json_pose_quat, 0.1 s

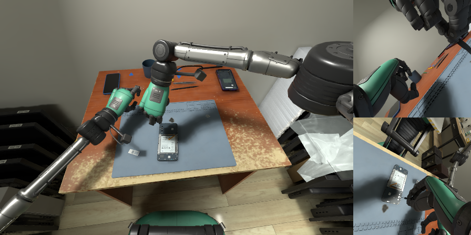R 459 62 846, 23 11 -97, -94 29 -19, 0, tips 16 37 125, 21 49 123, 4 52 123, -9 33 67, -19 34 62. L 574 161 824, 74 -24 -63, -53 37 -76, 11, tips 17 -29 106, 18 -65 108, 7 -44 74, -10 -40 66, -21 -39 60. Base. Head 0 44. Camera 148 0 1258, 60 0 -80, 0 -100 0
{"right": {"position": [0.459, 0.062, 0.846], "rotation": [0.127, -0.596, 0.792, -0.026], "gripper": 0.000, "thumb": [0.016, 0.037, 0.125], "index": [0.021, 0.049, 0.123], "middle": [0.004, 0.052, 0.123], "ring": [-0.009, 0.033, 0.067], "little": [-0.019, 0.034, 0.062]}, "left": {"position": [0.574, 0.161, 0.824], "rotation": [0.283, -0.460, 0.778, -0.322], "gripper": 0.011, "thumb": [0.017, -0.029, 0.106], "index": [0.018, -0.065, 0.108], "middle": [0.007, -0.044, 0.074], "ring": [-0.010, -0.040, 0.066], "little": [-0.021, -0.039, 0.060]}, "base": [0.000, 0.000, 0.000], "head": [0.003, 0.766]}

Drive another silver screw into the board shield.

{"right": {"position": [0.459, 0.063, 0.844], "rotation": [0.127, -0.597, 0.792, -0.026], "thumb": [0.015, 0.041, 0.123], "index": [0.021, 0.047, 0.122], "middle": [0.004, 0.050, 0.122], "ring": [-0.009, 0.032, 0.068], "little": [-0.019, 0.033, 0.063]}, "left": {"thumb": [0.017, -0.028, 0.106]}, "head": [0.004, 0.766]}
